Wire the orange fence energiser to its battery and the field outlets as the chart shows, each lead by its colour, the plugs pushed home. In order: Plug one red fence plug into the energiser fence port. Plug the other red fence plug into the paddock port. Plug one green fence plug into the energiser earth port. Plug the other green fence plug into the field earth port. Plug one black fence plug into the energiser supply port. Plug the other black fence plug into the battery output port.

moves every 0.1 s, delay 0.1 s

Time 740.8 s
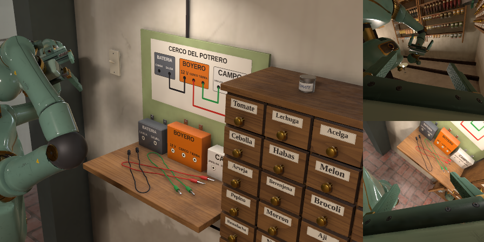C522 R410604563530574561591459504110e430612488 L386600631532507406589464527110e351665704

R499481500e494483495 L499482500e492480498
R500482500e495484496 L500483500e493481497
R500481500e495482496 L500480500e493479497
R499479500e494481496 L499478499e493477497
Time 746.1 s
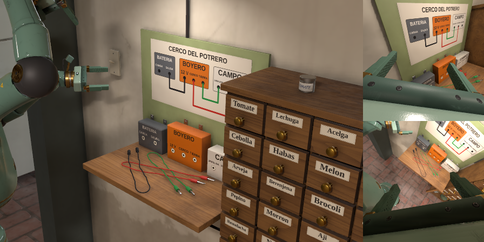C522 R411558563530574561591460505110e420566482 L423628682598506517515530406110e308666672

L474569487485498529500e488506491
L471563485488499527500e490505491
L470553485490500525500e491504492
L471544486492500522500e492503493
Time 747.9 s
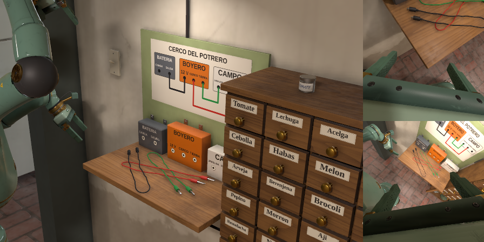C522 R411558563530574560591459504110e420566481 L398680669563578503505500400110e299671663

B515479494
B519474493
B523469492
B526465491
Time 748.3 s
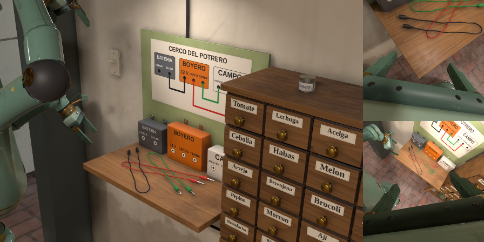C522 R422558555531574560591460503110e428566475 L411681661563578502504500400110e309671659

B528461490
B530458489
B532455488
B533455488
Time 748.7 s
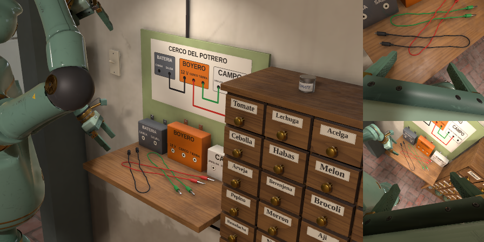C522 R440558542533574559591460500110e443566462 L432681649563578500501500400110e330671650

B534454488
B533455488
B531457488
L498499500 B530459489
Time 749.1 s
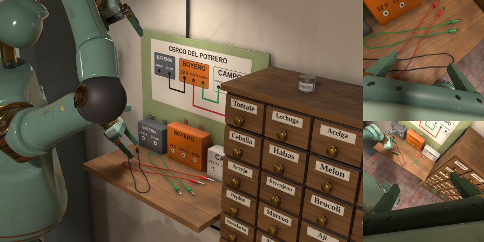C522 R461558527535574558591460497110e460566447 L456681633563578498497500400110e353671638

B529461490
B525466491
B522470492
B519475493
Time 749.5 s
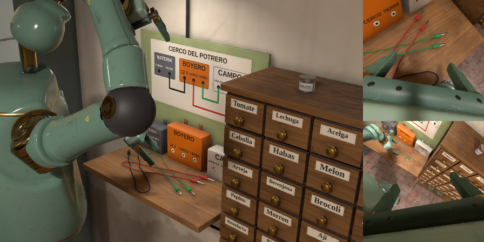C522 R477559513536574557591460494110e474566433 L476681620563578496494500400110e373671628

B514480495
B510486496
B506492498
hold
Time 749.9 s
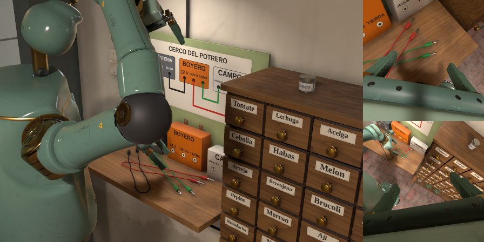C522 R484558506537574556591460493110e481566425 L485680613563578496493500400110e384671622

hold
hold
hold
hold
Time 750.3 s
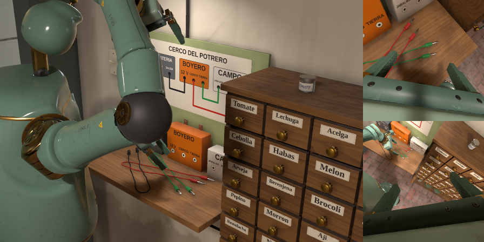C522 R484558507537574556591460493110e482566425 L484680613563578495493500400110e385671621

L511504507500504500460
L522508514500509500460
L529513519500513500460
L531517520499515500460e525493509
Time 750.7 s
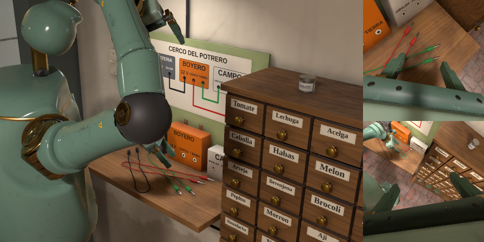C522 R484558507537574556591460493110e482566425 L491683617562578490484500401068e388669623

L529519519499516500460e526494506
L525519515500516499485
L517517510500514499500
L510512506500511499500
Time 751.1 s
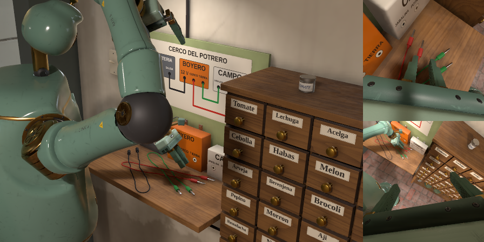C522 R484558507537574556591460493110e482566425 L502691625558578476462500408024e399667627

L504506503500506500500
L501502500500502500500
hold
hold
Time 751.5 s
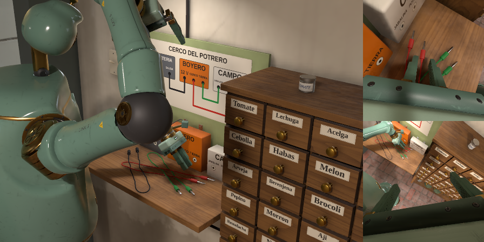C522 R484558507537574556591460493110e482566425 L504693626556578471455500411024e403665628

L505506497
L511513495500499500500
L512518494500498500500
L511519494500498500500
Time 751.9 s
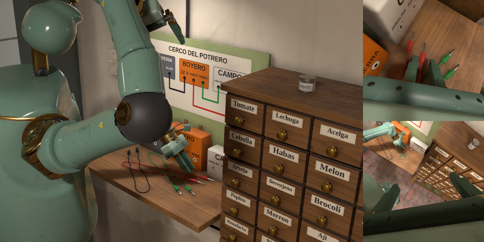C522 R484558507537574556591460493110e482566425 L507697625556578472456500410024e405666626

L508518495501498500500
L506516496501498500500
L503513498
L501509499
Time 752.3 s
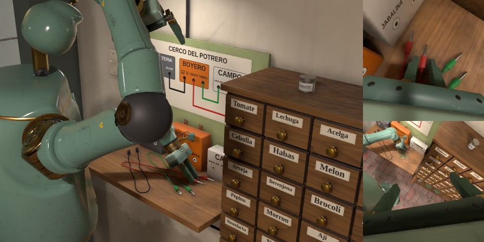C522 R484558507537574556591460493110e482566425 L511705623557578474458500409024e408668622

hold
L499503500
hold
hold
L499503500500500501476
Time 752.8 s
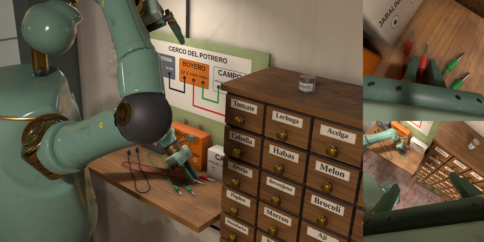C522 R484558507537574556591460493110e482566425 L511706623558577474458501409024e408668621

hold
hold
L500503500499500500500
L499499500
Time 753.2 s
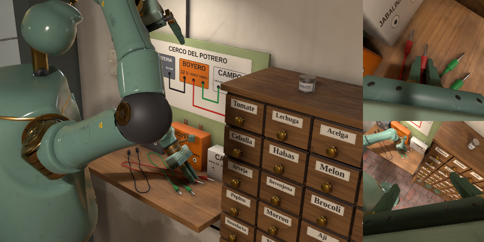C522 R484558507537574556591460493110e482566425 L511706623558578474458501409013e408668621

L499492500
L497484501500497501500
L495479504500493500500e494501502
L492480505500489500500
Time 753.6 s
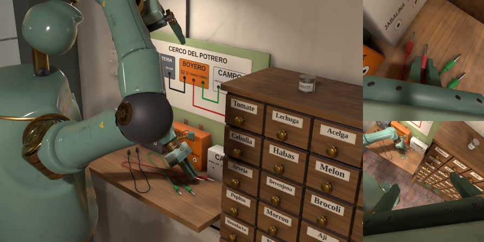C522 R484558507537574556591460493110e482566425 L510701623558578476461500408013e407668622

L490483506500485500500
L489485508500482500500
L487487509501482500500
L486489510501482500500
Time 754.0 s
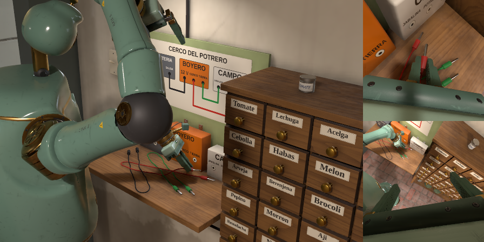C522 R484558507537574556591460493110e482566425 L505694626562577489483500401013e402670622

L485492510500482500500
L485494510500481500500
L484495512501481501500e491508485
L484497512501482501500
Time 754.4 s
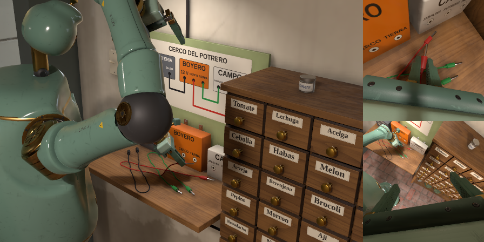C522 R484558507537574556591460493110e482566425 L499691631563577507511500401013e396672618

L485499512500482500500
L486501512500482500500
L488502512501482500500
L490504512501481500500
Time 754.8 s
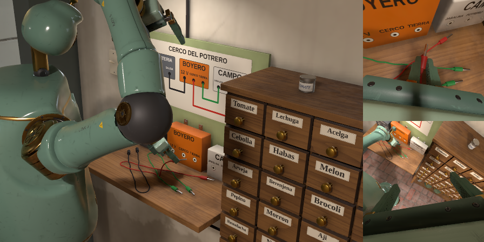C522 R484558507537574556591460493110e482566425 L492691636559577523536500407013e393675612

L491506511501481500500
L493508510500482501500
L496509510500482501500
L499508509501484500500
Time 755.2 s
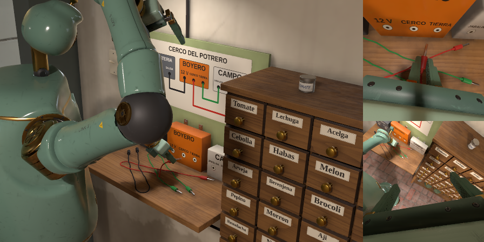C522 R484558507537574556591460493110e482566425 L489694640550578538560500420013e394678605

L501507507501486500500
L501505504501491500500
L501502501500496500500
L500500500500499500500
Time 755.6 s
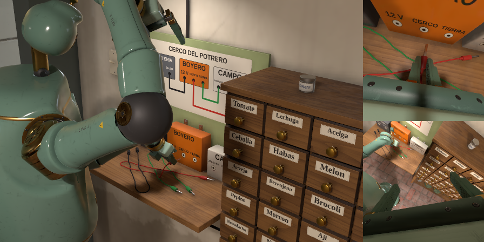C522 R484558507537574556591460493110e482566425 L489697643543577547573500432013e399678599

hold
hold
L501499505
L502499510
L503499512
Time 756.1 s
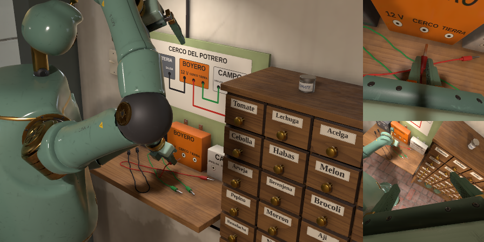C522 R484558507537574556591460493110e482566425 L490697644543577547574500432013e399678599

L504499512
L504498511
L505499509
L506500507
